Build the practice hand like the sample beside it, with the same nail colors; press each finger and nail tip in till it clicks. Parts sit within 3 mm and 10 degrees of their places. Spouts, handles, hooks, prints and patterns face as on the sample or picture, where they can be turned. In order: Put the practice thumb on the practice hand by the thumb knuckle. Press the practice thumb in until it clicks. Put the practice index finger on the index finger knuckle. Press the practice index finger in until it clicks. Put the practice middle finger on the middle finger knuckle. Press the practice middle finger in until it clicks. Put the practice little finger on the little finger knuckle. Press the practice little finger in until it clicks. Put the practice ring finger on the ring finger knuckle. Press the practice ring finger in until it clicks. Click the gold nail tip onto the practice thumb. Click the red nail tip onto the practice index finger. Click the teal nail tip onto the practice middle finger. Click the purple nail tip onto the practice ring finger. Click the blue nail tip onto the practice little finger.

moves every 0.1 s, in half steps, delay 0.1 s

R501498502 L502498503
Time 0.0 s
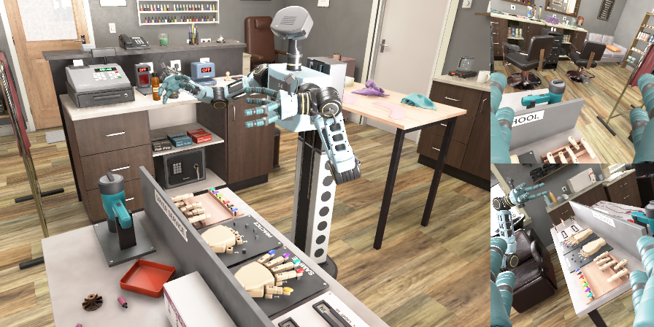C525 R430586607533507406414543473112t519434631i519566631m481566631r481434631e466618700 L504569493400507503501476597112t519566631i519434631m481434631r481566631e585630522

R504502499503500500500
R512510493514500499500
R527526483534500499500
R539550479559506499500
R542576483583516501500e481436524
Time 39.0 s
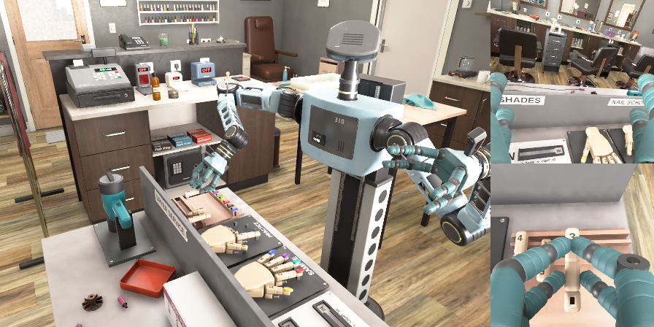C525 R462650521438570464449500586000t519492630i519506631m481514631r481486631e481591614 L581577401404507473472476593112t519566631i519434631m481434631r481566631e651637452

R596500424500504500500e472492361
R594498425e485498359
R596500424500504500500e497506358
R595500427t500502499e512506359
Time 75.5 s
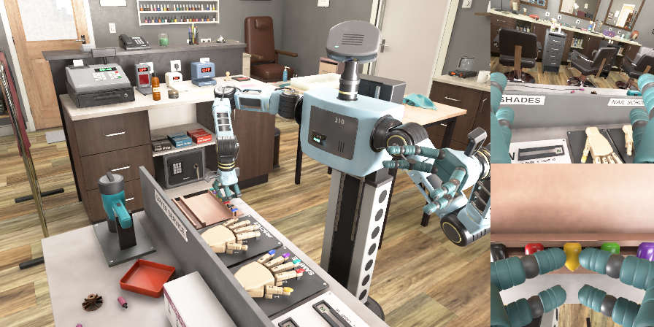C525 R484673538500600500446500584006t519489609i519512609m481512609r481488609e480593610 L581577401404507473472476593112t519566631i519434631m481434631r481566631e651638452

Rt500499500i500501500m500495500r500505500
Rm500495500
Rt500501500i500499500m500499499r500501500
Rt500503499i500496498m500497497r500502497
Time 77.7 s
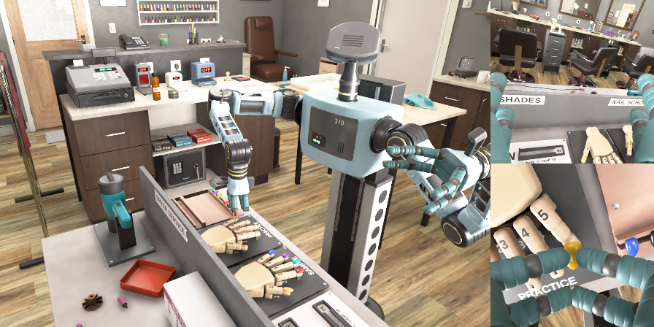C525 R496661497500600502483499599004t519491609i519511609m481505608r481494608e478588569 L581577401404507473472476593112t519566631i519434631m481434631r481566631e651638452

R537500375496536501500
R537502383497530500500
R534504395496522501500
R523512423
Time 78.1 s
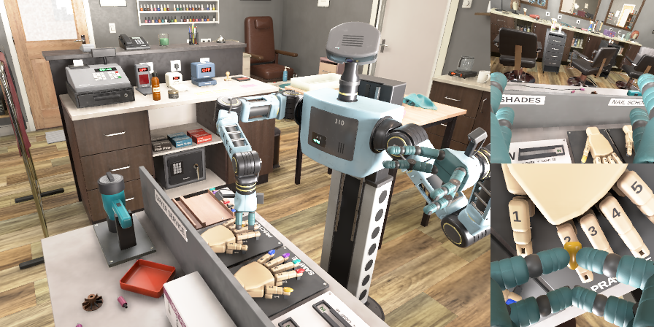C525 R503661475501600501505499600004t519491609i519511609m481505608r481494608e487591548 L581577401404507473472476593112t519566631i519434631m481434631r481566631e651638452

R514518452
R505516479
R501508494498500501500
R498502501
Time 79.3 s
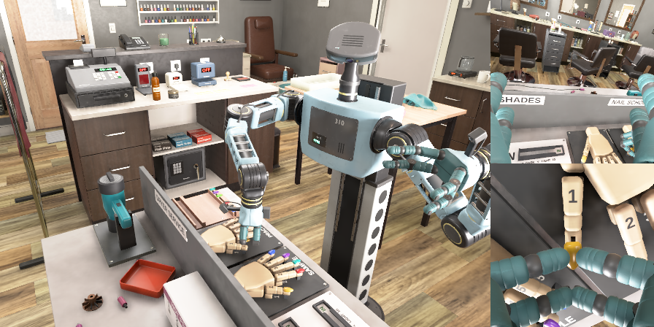C525 R506664463500600500510500600004t519491609i519511609m481505608r481494608e495594538 L581577401404507473472476593112t519566631i519434631m481434631r481566631e651638452

R501516504506500501500
R501516504507500500500
R500518503
R501518502504500499500
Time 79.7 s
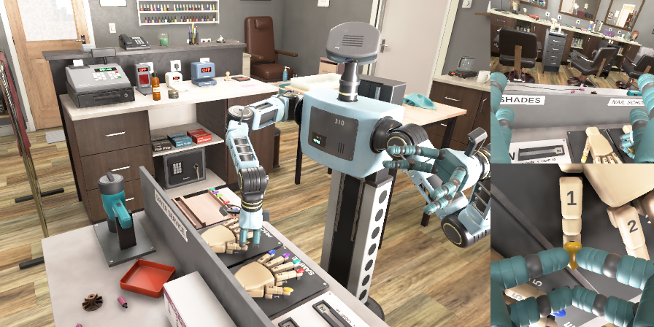C525 R506666464500600503510497599004t519491609i519511609m481505608r481494608e496596537 L581577401404507473472476593112t519566631i519434631m481434631r481566631e651638452

R500518503504500499500
R501520504
R500524503
R498526504
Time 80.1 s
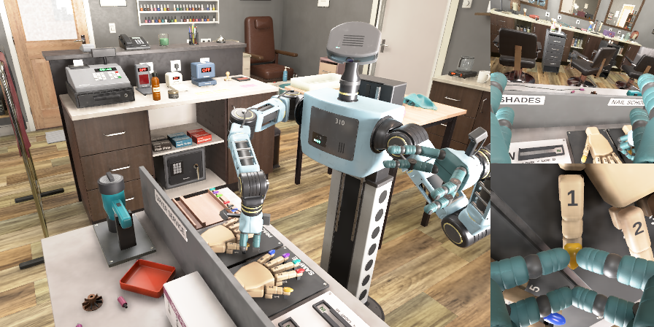C525 R507669463500600506510494599004t519491608i519511609m481505608r481494608e498598535 L582576401404507473472476593112t519566631i519434631m481434631r481566631e651638452

R496528505
R498530504
hold
hold
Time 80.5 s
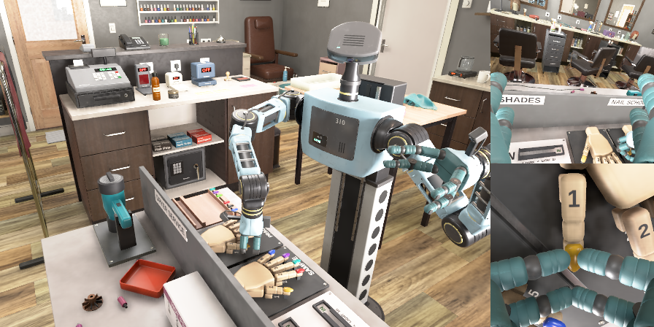C525 R507671463499600506510495599004t519491606i519512607m481505608r481494608e499599534 L582576401404507473472476593112t519566631i519434631m481434631r481566631e651638452

hold
R499522506
R499508506
R499496506
R499494506
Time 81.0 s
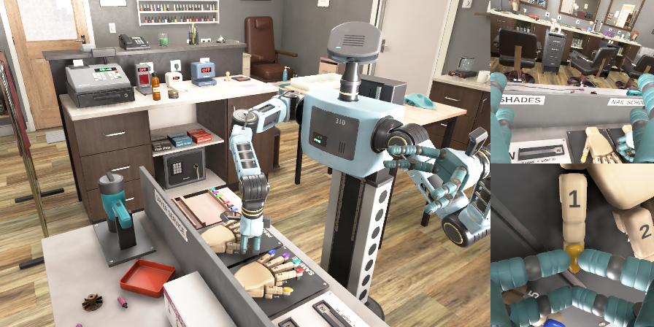C525 R507671463499600506510494599005t519491606i519512607m481505608r481494608e499599534 L582577401404507473472476593112t519566631i519434631m481434631r481566631e651638452

R499494506
hold
hold
hold
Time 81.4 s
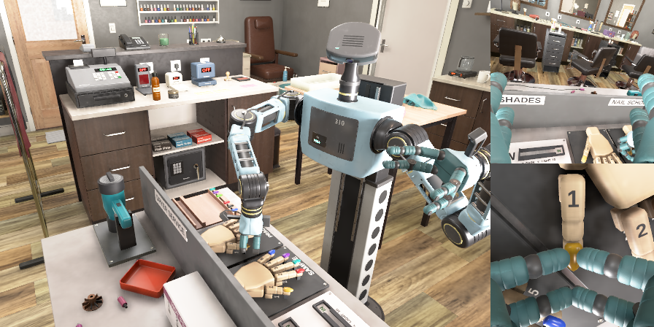C525 R507670463500600506510494599004t519491608i519511609m481505608r481494608e498598535 L581577401404507473472476593112t519566631i519434631m481434631r481566631e651638452

Rt500505497i500492495m500494496r500506496
Rt500502499i500497498m500498499r500502499
Rt500499500i500501500m500501500r500499500
Rt500497500i500504500m500503500r500497500
Rt500495500i500506500m500505499r500495499
Ri500504500
Rt500498500i500501500m500506500r500495500
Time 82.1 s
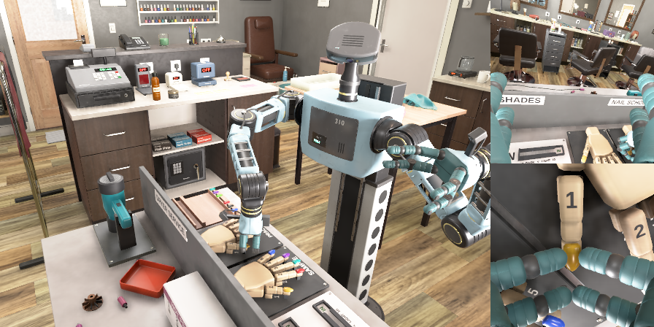C525 R506670464501600506510494599010t519488608i519514609m481508608r481491608e498598535 L581577401404507473472476593112t519566631i519434631m481434631r481566631e651638452

R501500502r500496501
Rm500504501
Rr500498501
R500498503
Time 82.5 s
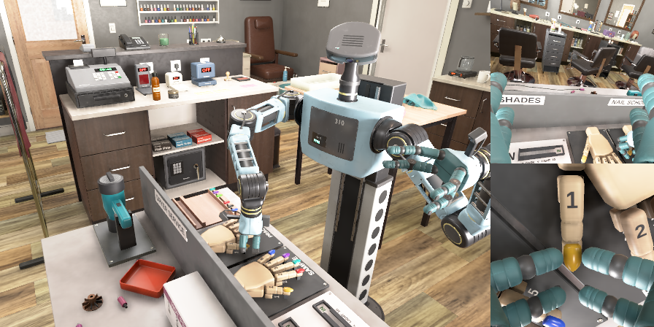C525 R507670464501600506510494599013t519486609i519515609m481514609r481486608e498598535 L581577401404507473472476593112t519566631i519434631m481434631r481566631e651638452

R500488503
R499476506
R497466522
R489460543500496500500e463468535
R480466574498488501500e445464561 Le499500506
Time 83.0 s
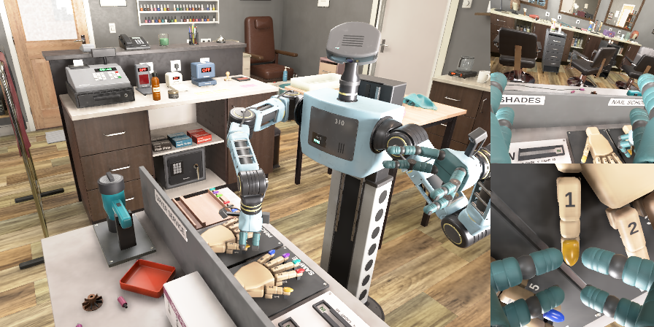C525 R506667464501600506510494599013t519486609i519515609m481515609r481485609e497596536 L581577401404507473472476593112t519566631i519434631m481434631r481566631e651638452

R475476601498478501500e433466587
R471490619499468498500e432474603
R469494625499462498500e437484614
R468500631499460498500e447488619
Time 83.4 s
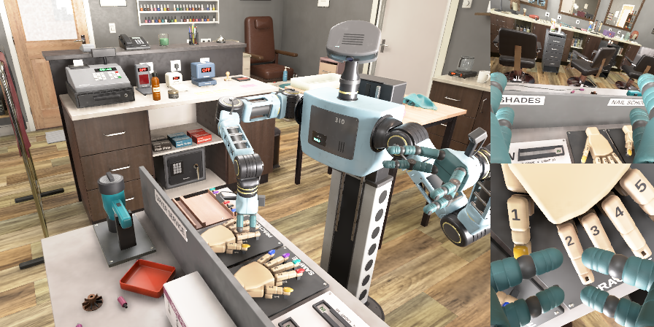C525 R502662480499600504498496600013t519486609i519515609m481515609r481485609e485590550 L581577401404507473472476593112t519566631i519434631m481434631r481566631e651637452

R468500631499458498500
R468500631499458498500
R467500629499458498500
R465500628499458498500
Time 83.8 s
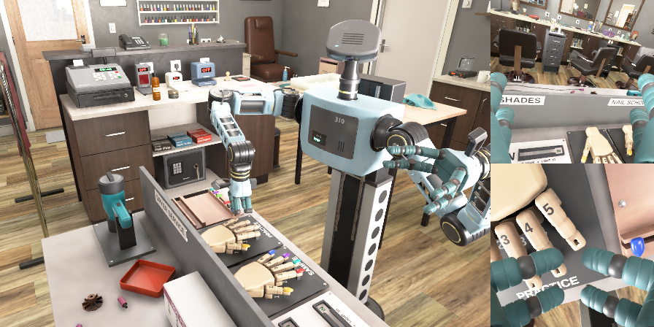C525 R496662502499600502474498596013t519486609i519515609m481515609r481485609e477588573 L581577401404507473472476593112t519566631i519434631m481434631r481566631e651637453

R467504627499460498500
R470514614500468497500
R476524595502478499500
R483530565502488499500
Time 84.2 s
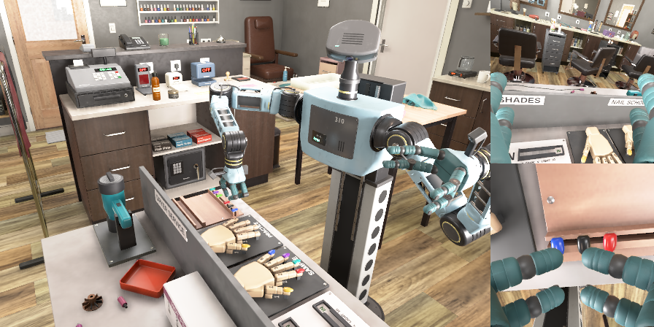C525 R491662524499600499451500587013t519486609i519515609m481515609r481485609e477589597 L581577401404507473472476593112t519566631i519434631m481434631r481566631e651637453

R490530537
R496522515
hold
hold
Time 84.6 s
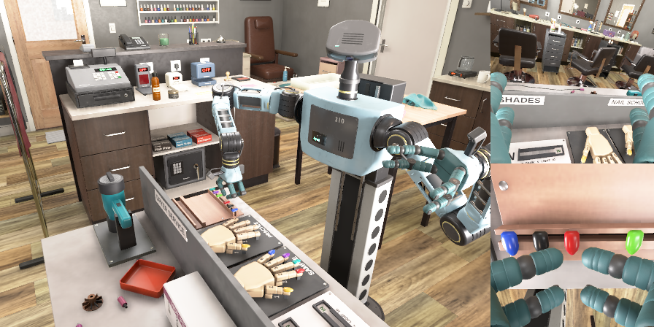C525 R488668532500600500447500585013t519486609i519515609m481515609r481485609e478591605 L581577401404507473472476593112t519566631i519434631m481434631r481566631e651637453

hold
hold
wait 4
R502508499
R502516499
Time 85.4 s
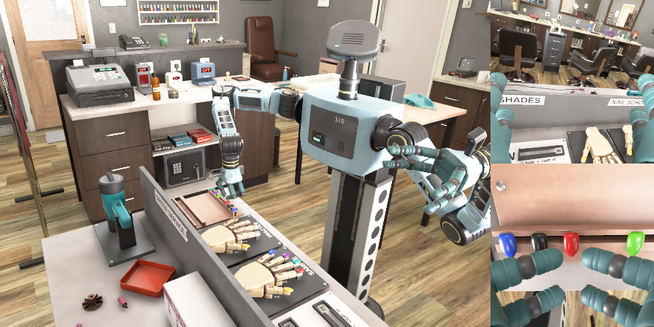C525 R488668532500600500447500585013t519486609i519515609m481515609r481485609e478591605 L581577401404507473472476593112t519566631i519434631m481434631r481566631e651637453

R500520500
R500520500
R500516503
R501512502
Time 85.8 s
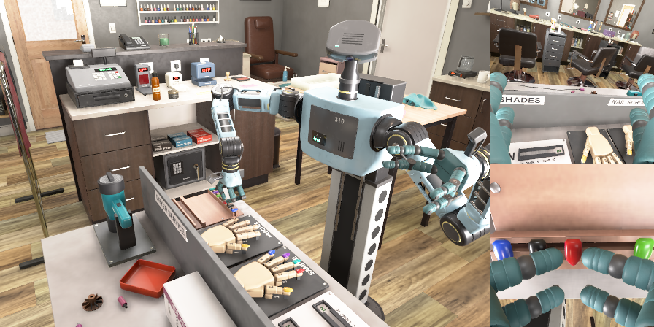C525 R488672532500600500447500585013t519486609i519515609m481515609r481485609e478593604 L581577401404507473472476593112t519566631i519434631m481434631r481566631e651637453

R501508502
hold
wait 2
Rt500504500i500495500m500495500r500505500
hold
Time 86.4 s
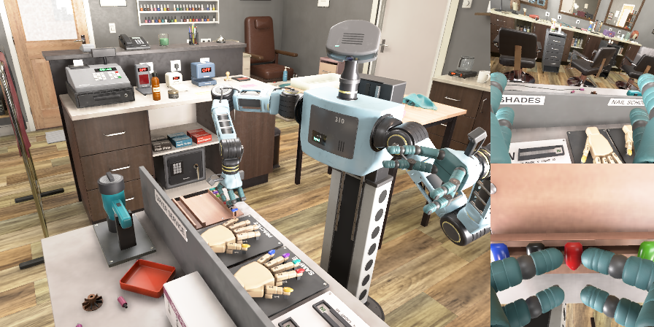C525 R488673532500600500447500585013t519486609i519515609m481515609r481485609e478593604 L581577401404507473472476593112t519566631i519434631m481434631r481566631e651637453

Rt500504500m500495500r500505500
Rt500501500i500500501m500495500r500505500
R500500503t500499500m500495500r500505500
Ri500501500m500495500r500505500
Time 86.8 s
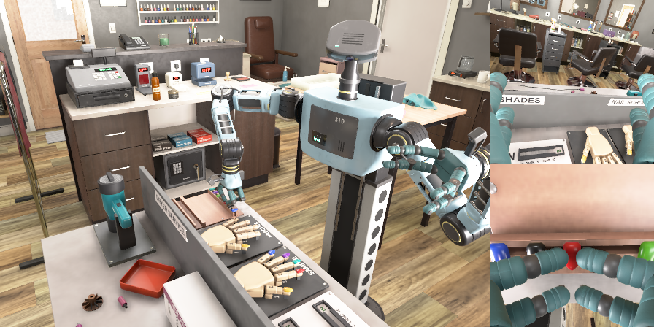C525 R488673532500600500447500585005t519490609i519511609m481509609r481491609e478593604 L581577401404507473472476593112t519566631i519434631m481434631r481566631e651637453

Rt500501500i500497499m500499499r500501499
Rt500503499i500496498m500498497r500502497
Ri500496498
Rt500503499
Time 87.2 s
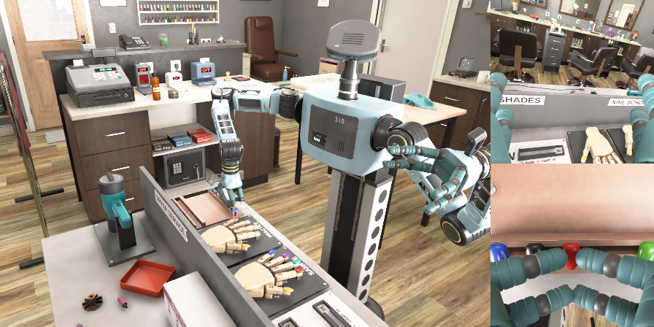C525 R488673532500600500447500585005t519489608i519510608m481507609r481493609e478593604 L581577401404507473472476593112t519566631i519434631m481434631r481566631e651637453

R501496502i500496498m500497498r500502498
R501488502t500503498r500503498
R502472499t500504498i500495497m500496498r500504498e500484500 Le502500499
R505452496t500504497i500494496m500496497r500504497
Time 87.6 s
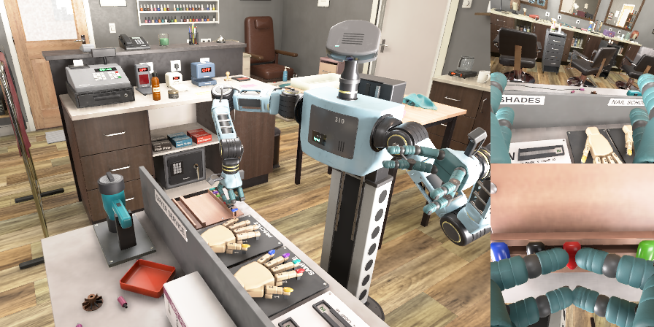C525 R488672532500600500447500585004t519490609i519510609m481506608r481494608e478593604 L581577401404507473472476593112t519566631i519434631m481434631r481566631e651637453

R512442483500502500500
R524446465500504500500t500505497i500492495m500495497r500505497
R536462438500508500500i500491494m500494496r500506496
R550480416500512500500
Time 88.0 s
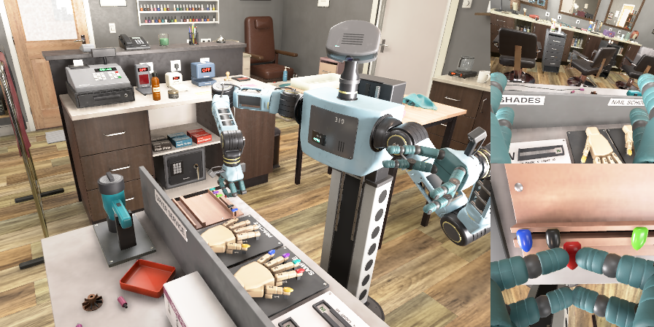C525 R490663529500600500448500585004t519490609i519510609m481506607r481494607e478589602 L581576401404507473472476593112t519566631i519434631m481434631r481566631e651637453

R562492399500514500500t500506496i500490493m500493495r500507495e493490373
R568498390500516500500e501494367
R570500386500518500500e513500363
R570500386497518500500e526502367
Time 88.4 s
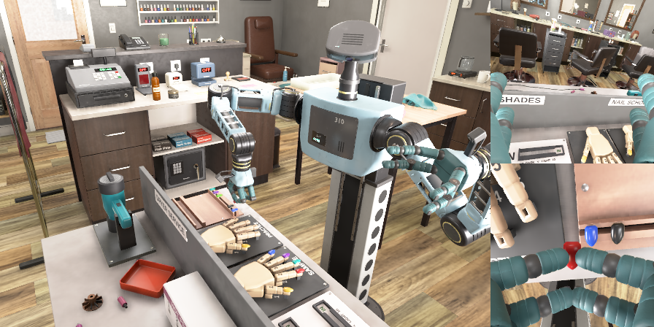C525 R500661512499600501455499589004t519490609i519510609m481506607r481494607e476587582 L581577401404507473472476593112t519566631i519434631m481434631r481566631e651637452

R569502389497516500500
R566504394497512500500
R554508412497510500500
R538516440
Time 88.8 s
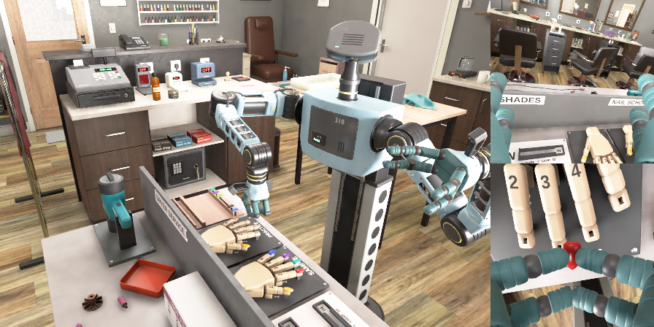C525 R512661491500600502464498593004t519490609i519510609m481506607r481494607e481588559 L581577401404507473472476593112t519566631i519434631m481434631r481566631e651637452

R521518467
hold
hold
R500502503
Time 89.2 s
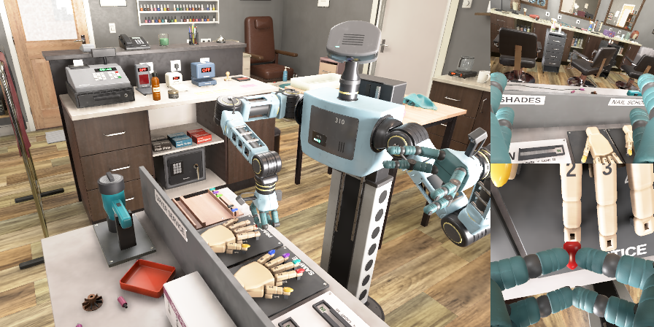C525 R517664483500600501467499594004t519490609i519510609m481506607r481494607e486590550 L581577401404507473472476593112t519566631i519434631m481434631r481566631e651637452

hold
hold
hold
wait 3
R498504504
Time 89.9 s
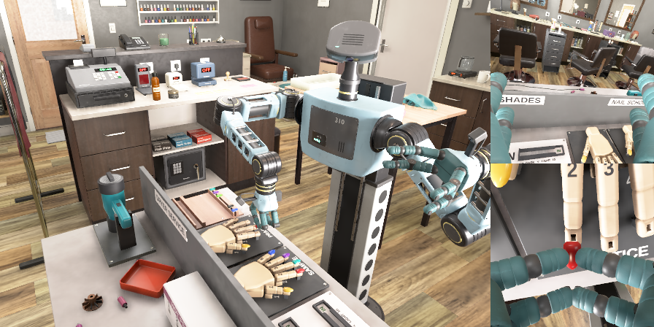C525 R517664483500600500466500594004t519490609i519510609m481506607r481494607e485591550 L581577401404507473472476593112t519566631i519434631m481434631r481566631e651637452

R496512505501500502500
R496516505504500502500
R498518504504498502500
R500516503504498502500
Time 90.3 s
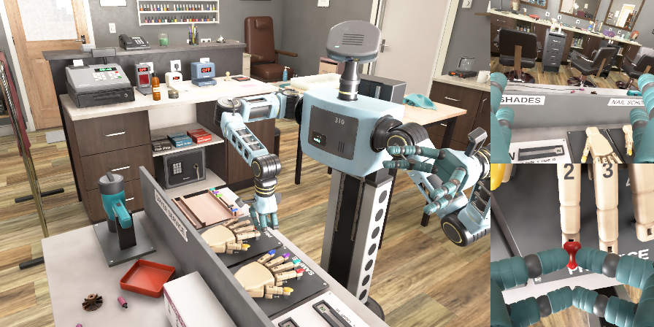C525 R516666483499600502466498594004t519490609i519510609m481506607r481494607e486591550 L581577401404507473472476593112t519566631i519434631m481434631r481566631e651637452

R501516502
R500516503503500500500
R500520503
R500524503
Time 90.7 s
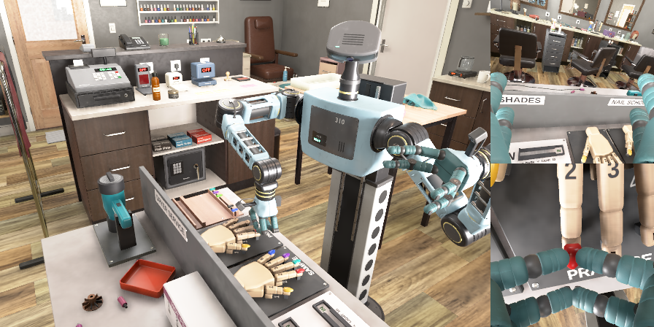C525 R516669483498600504466496594004t519490608i519510609m481506607r481494607e486593549 L581576401404507473472476593112t519566631i519434631m481434631r481566631e651637452

R500526503
R501526504
R501528504
R499528506502500499500
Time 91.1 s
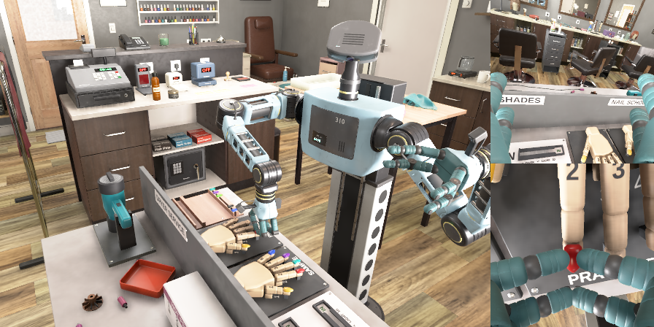C525 R516670483497600503466496594004t519491606i519511607m481506607r481494607e487593548 L582576401404507473472476593112t519566631i519434631m481434631r481566631e651637452

hold
hold
R499522506
R499510506
R499496506
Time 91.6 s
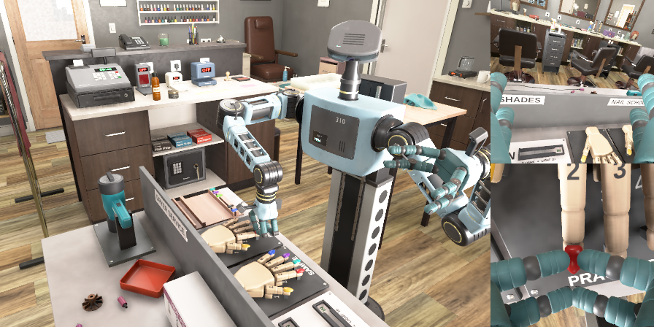C525 R516671483496600503466496594005t519491605i519511606m481506607r481494607e487594548 L582577401404507473472476593112t519566631i519434631m481434631r481566631e651637452

R499494506
R501496504
R501498504
hold
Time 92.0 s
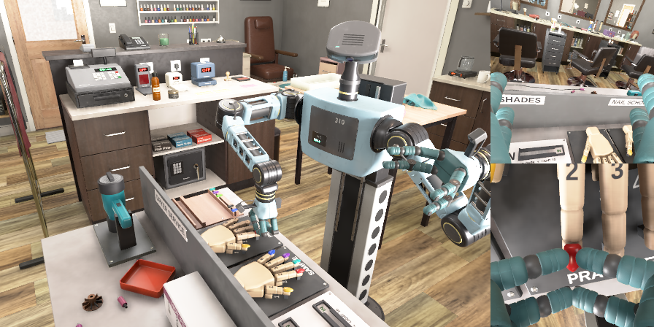C525 R516670483498600504466495594004t519490608i519510609m481506607r481494607e487593548 L581577401404507473472476593112t519566631i519434631m481434631r481566631e651637452

hold
Rt500505497i500492494m500494496r500505496
Rt500502499i500497498m500498499r500502499
Rt500499500i500501500m500501500r500499500
Rt500497500i500504500m500503500r500497500
Rt500495500i500505500m500504500r500496500
hold
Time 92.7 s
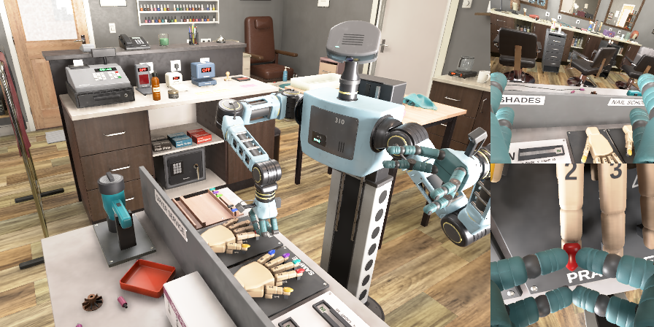C525 R516670483498600504466495594006t519489608i519511609m481507608r481493608e487593548 L581577401404507473472476593112t519566631i519434631m481434631r481566631e651637452

Rt500498500i500502500m500505500r500495500
Rm500505500
Rm500504501r500496501
Rt500500501
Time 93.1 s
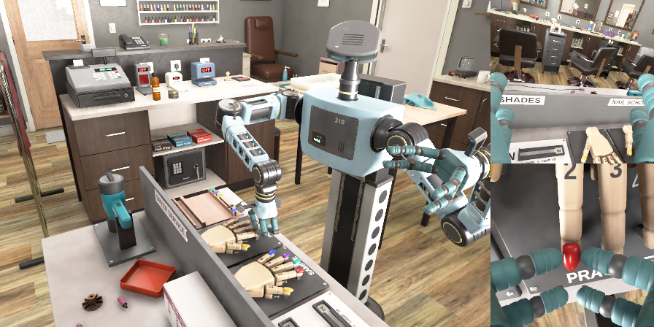C525 R516670483498600504466495594013t519485608i519515609m481512608r481488608e487593548 L581577401404507473472476593112t519566631i519434631m481434631r481566631e651637452

R500498503
R500488503
R498476507
R489464523
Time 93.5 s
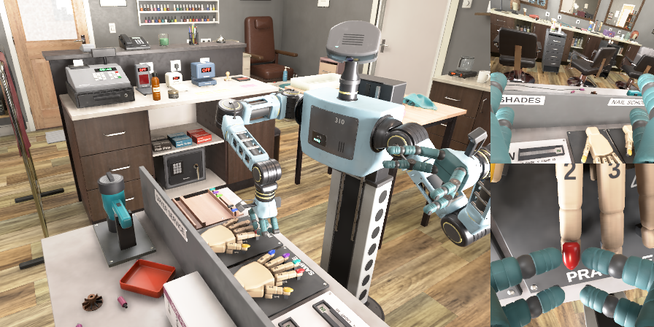C525 R516669483498600504466495594013t519485609i519515609m481514609r481486609e487593548 L581577401404507473472476593112t519566631i519434631m481434631r481566631e651637452

R477460542
R460466570500496500500
R446478595499494498500
R437490609499492498500
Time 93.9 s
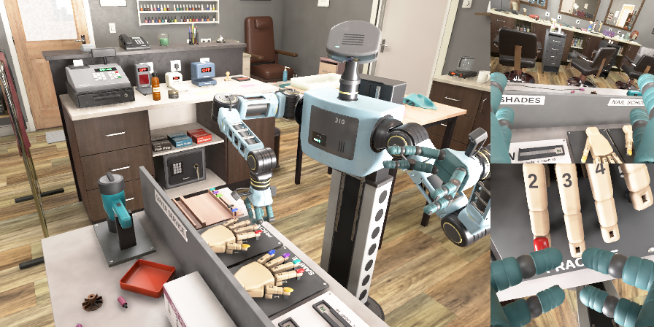C525 R511663491498600503465496593013t519485609i519515609m481514609r481486609e483589555 L581577401404507473472476593112t519566631i519434631m481434631r481566631e651637452

R436498615499490498500
R434500616500488500500e479492623
R434500616500488500500e490492627
R434500616500488500500
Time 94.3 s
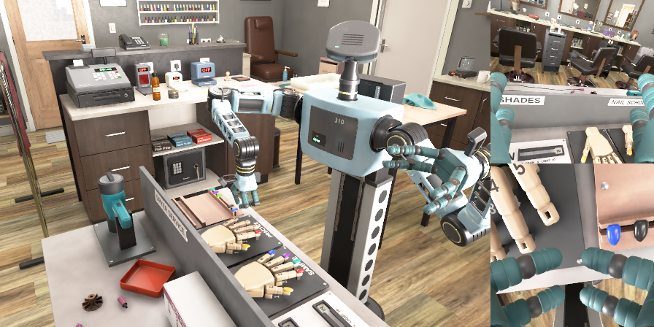C525 R499662511498600502459498591013t519485609i519515609m481514609r481486609e476588578 L581577401404507473472476593112t519566631i519434631m481434631r481566631e651637452

R434500616500488497500
R433500617500488497500
R433500617500488497500
R433502617500488500500
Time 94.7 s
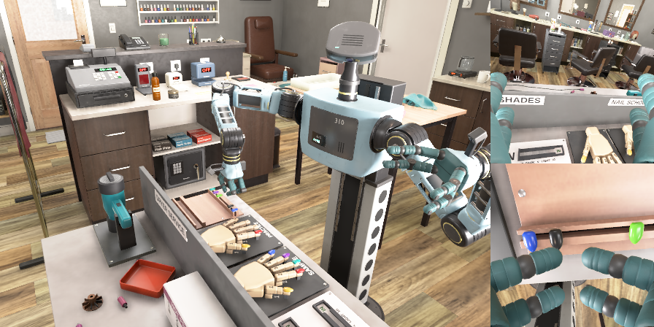C525 R488662532500600500452500588013t519485609i519515609m481514609r481486609e478588602 L581577401404507473472476593112t519566631i519434631m481434631r481566631e651638452

R435504613500488500500
R440512604
R448522588
R464530562503498500500
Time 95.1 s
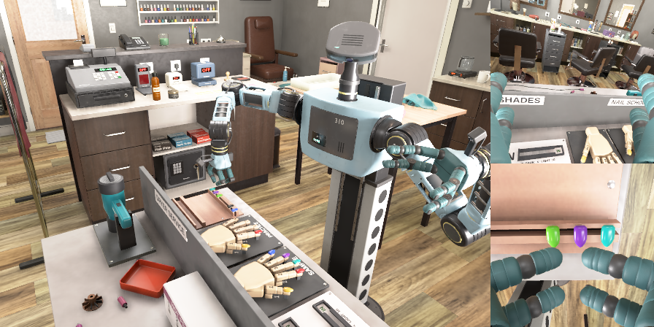C525 R476663551500600499447501585013t519485609i519515609m481514609r481486609e487593624 L581576401404507473472476593112t519566631i519434631m481434631r481566631e651638452

R480532537
R492524516501498502500
hold
hold
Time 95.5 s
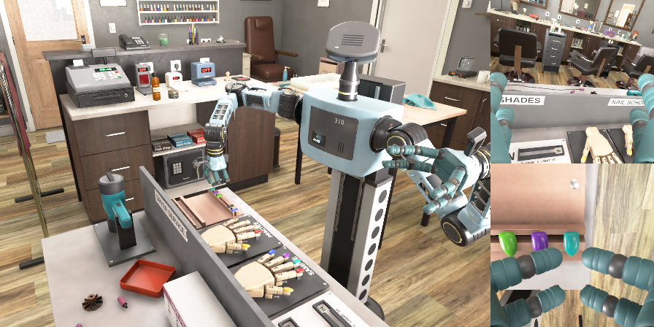C525 R473668557500600500446500584013t519485609i519515609m481514609r481486609e491595629 L581577401404507473472476593112t519566631i519434631m481434631r481566631e651638452

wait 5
R503500500
hold
hold
hold
R500506500
R499514498
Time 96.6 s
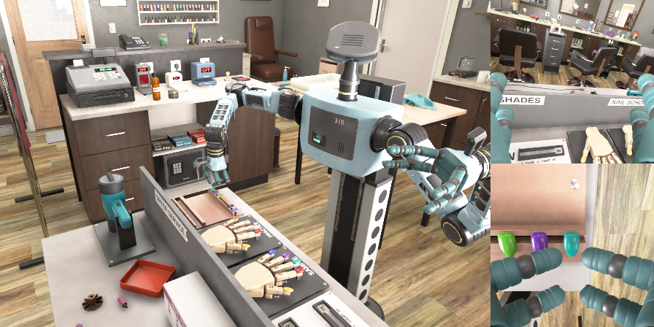C525 R473668557500600500446500584013t519485609i519515609m481514609r481486609e491595629 L581577401404507473472476593112t519566631i519434631m481434631r481566631e651638452

R499518498
R500518500
R501516502
R501512502
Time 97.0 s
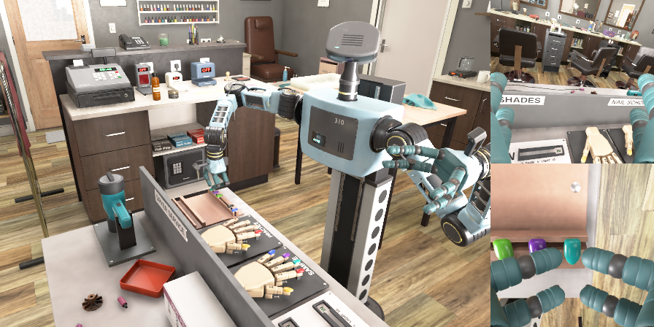C525 R472671556500600500446500584013t519485609i519515609m481514609r481486609e490595628 L581577401404507473472476593112t519566631i519434631m481434631r481566631e651638452

R501508502
Re495494496
hold
hold
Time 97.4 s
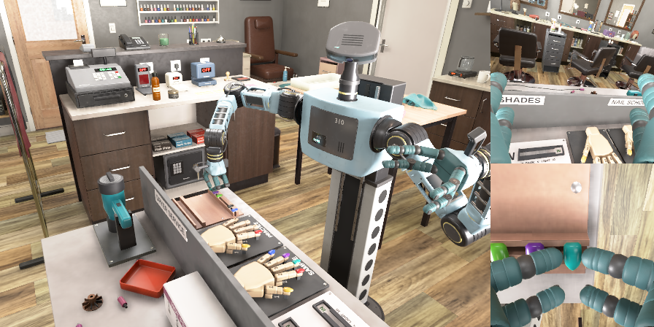C525 R473673556500600500446500584013t519485609i519515609m481514609r481486609e490595627 L581576401404507473472476593112t519566631i519434631m481434631r481566631e651637452

hold
Rt500505500i500495500m500495500r500505500
hold
Rt500505500i500495500m500495500
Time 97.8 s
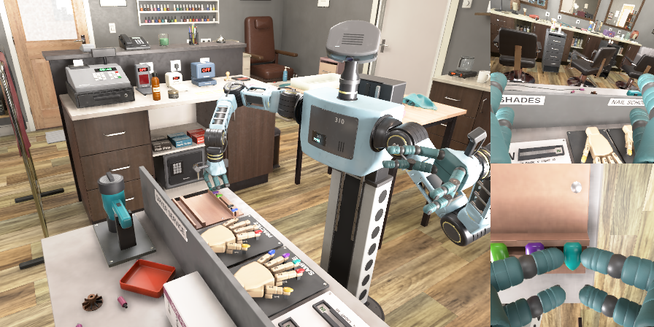C525 R473673556500600500446500584009t519488609i519513609m481512609r481488609e489594627 L581577401404507473472476593112t519566631i519434631m481434631r481566631e651637452

Rt500501500i500499500m500495500r500505500
Rt500499500i500501500m500495500r500505500
Rm500495500
Rt500502499i500497499m500499499r500501499
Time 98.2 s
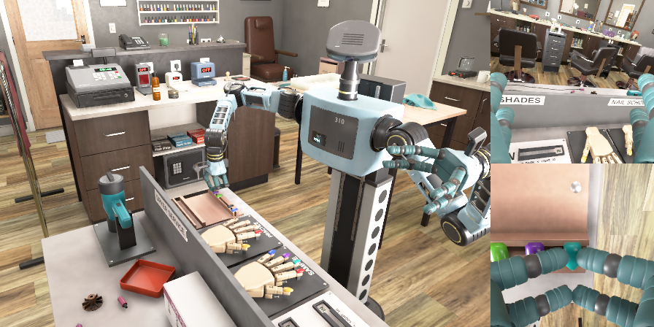C525 R472673556500600500446500584006t519489609i519511609m481507609r481493609e490594627 L581577401404507473472476593112t519566631i519434631m481434631r481566631e651637452

Rt500504498i500495497m500498497r500502497
Ri500495498
Rr500503498
R501498502i500495497m500497498r500503498
R501492502t500504498i500494497m500496498
R501482502i500493496m500496497r500504497
